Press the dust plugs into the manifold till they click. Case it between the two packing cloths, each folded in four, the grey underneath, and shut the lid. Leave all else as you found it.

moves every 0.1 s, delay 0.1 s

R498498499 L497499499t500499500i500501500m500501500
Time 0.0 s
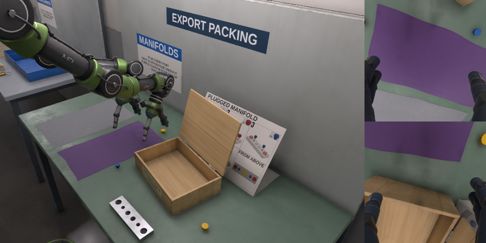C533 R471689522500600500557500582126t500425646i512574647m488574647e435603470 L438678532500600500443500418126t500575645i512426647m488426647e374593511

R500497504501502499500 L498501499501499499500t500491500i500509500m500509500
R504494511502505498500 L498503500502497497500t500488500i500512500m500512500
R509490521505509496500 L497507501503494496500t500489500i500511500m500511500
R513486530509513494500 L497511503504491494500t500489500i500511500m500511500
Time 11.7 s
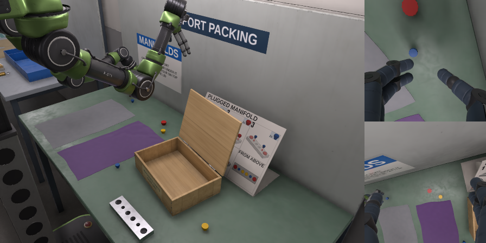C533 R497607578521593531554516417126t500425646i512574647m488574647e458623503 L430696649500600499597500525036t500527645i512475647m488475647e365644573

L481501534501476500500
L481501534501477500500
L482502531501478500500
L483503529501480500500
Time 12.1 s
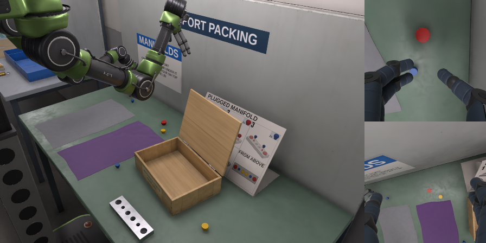C533 R497607578521593531554516417126t500425646i512574647m488574647e458623503 L425697659500600499588500547036t500527645i512475647m488475647e364642577

L487508523501484500500
L490512516501488500500
L494510509
L496505503500496500500
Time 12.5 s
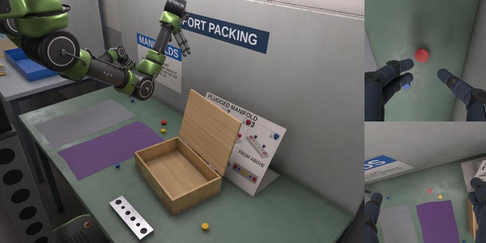C533 R497607578521593531554516417126t500425646i512574647m488574647e458623503 L420700668500600500577500564036t500527645i512475647m488475647e364639581

hold
hold
hold
hold
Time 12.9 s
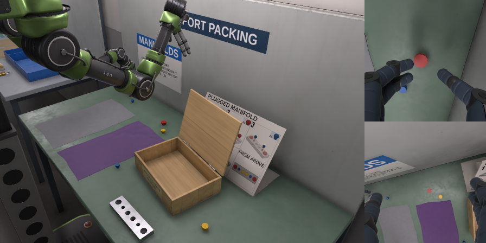C533 R497607578521593531554516417126t500425646i512574647m488574647e458623503 L419701670500600500575500567036t500527645i512475647m488475647e364638582

hold
L501499498
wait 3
L498509496
L497519494
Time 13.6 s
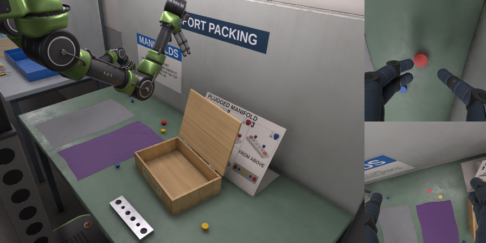C533 R497607578521593531554516417126t500425646i512574647m488574647e458623503 L419702669500600500575500567036t500527645i512475647m488475647e365638581

L496527493
L497527495
L498524496
L499519498
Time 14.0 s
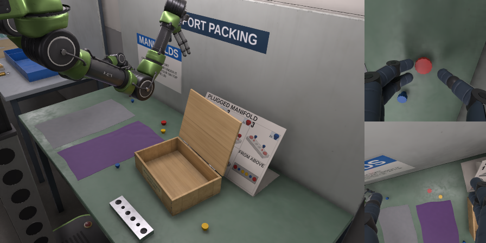C533 R497607578521593531554516417126t500425646i512574647m488574647e458623503 L418710668500600499575500567036t500527645i512475647m488475647e364639581

L499512498
hold
hold
hold
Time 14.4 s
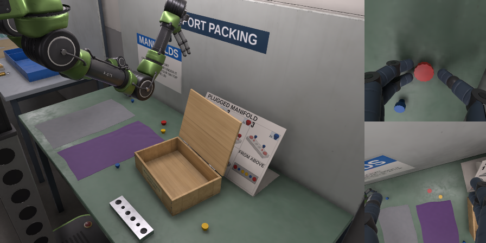C533 R497607578521593531554516417126t500425646i512574647m488574647e458623503 L418714668500600500575500567036t500527645i512475647m488475647e365638582

L500500498t500496500i500504500m500504500
L500500499i500505500m500505500
Lt500495500i500505500m500505500
Lt500496500i500505500m500505500
Lt500496500i500505500m500505500
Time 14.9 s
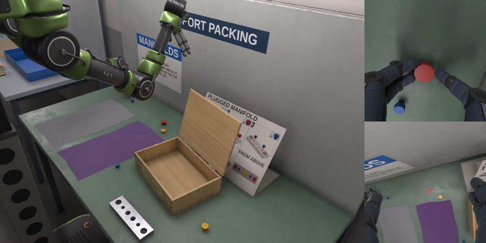C533 R497607578521593531554516417126t500425646i512574647m488574647e458623503 L418715668500600500575500567026t500522645i512479647m488479647e365638582

L499496498t500501500i500505500m500502500
L499485498500501499500t500497499i500502499m500502499
L500475494500502499500t500492497i500505498m500506498
L501471476500507499500t500486495i500508497m500509497
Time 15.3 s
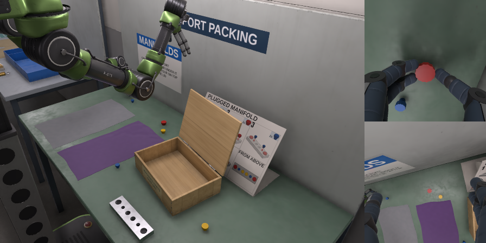C533 R497607578521593531554516417126t500425646i512574647m488574647e458623503 L418713668501600500575500566024t500523645i512481647m488481647e364639581

L503474456500513499500i500509497m500509497
L504481438500519500500t500488496i500510497m500510497
L505486430500522500500
L506491426499523501500
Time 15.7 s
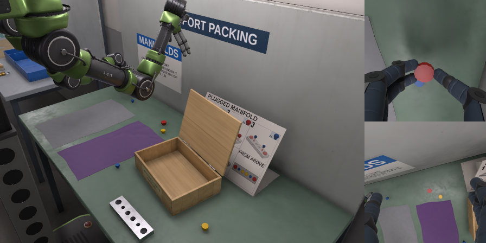C533 R497607578521593531554516417126t500425646i512574647m488574647e458623503 L419704651501600500586499551022t500520644i512481647m488481647e359649567

L506494425499523501500
L506497425499523501500
L506498426500523501500
L506498425500524501500
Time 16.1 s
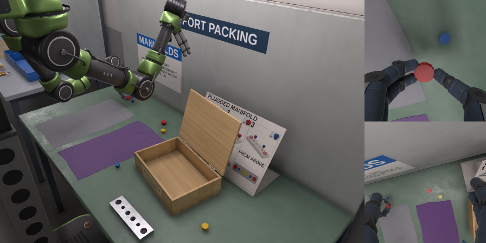C533 R497607578521593531554516417126t500425646i512574647m488574647e458623503 L421703630500600500595500531022t500520644i512481647m488481647e355655556

L506498425499524501500
L505499425499524501500
L505500426499523501500
L505500426499523500500
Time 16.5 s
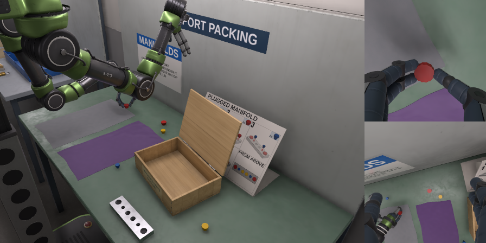C533 R497607578521593531554516417126t500425646i512574647m488574647e458623503 L423703605499600500600501504022t500520644i512482647m488481647e348659542

L505500426499524500500
L504500426499524500500
L504500426499524500500
L504500426499524499500
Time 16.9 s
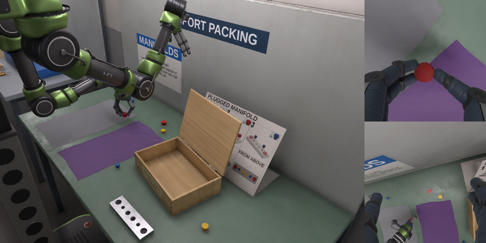C533 R497607578521593531554516417126t500425646i512574647m488574647e458623503 L424703581498600500597502477022t500520644i512482647m488481647e341661533

L504500426499524499500
L503501426498524499500
L503501426498524499500
L503501426499525498500
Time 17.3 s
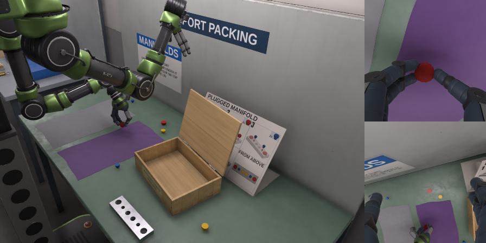C533 R497607578521593531554516417126t500425646i512574647m488574647e458623503 L425703556499600500587501451022t500520644i512482647m488481647e334661527

L503502426499525498500
L504501426499525497500
L504501426499525498500
L505501426499525498500
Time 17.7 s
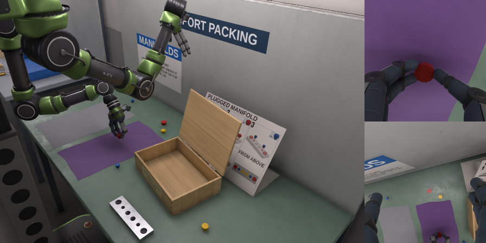C533 R497607578521593531554516417126t500425646i512574647m488574647e458623503 L426704529502600500567499426022t500520644i512482647m488481647e329661527

L507501426500524498500
L508500426500524499500
L509500426500524499500
L510499426500525499500
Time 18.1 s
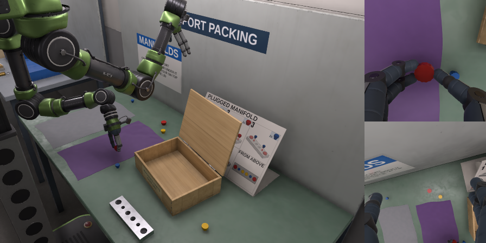C533 R497607578521593531554516417126t500425646i512574647m488574647e458623503 L428704507503600500547499412022t500520644i512482647m488481647e332661528

L512499426500525500500
L513498426500524500500
L514497427500524501500
L515497427500524501500
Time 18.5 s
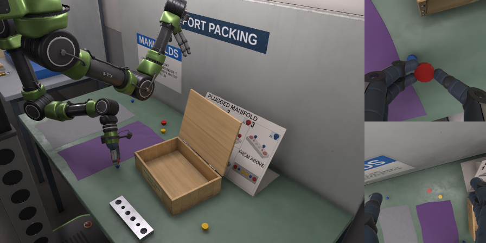C533 R497607578521593531554516417126t500425646i512574647m488574647e458623503 L432704480503600500517500401022t500520644i512482647m488481647e347660524

L516497427500524501500
L516497427500524501500
L515497429499523501500t500490497i500510496m500510496
L514498434499522501500
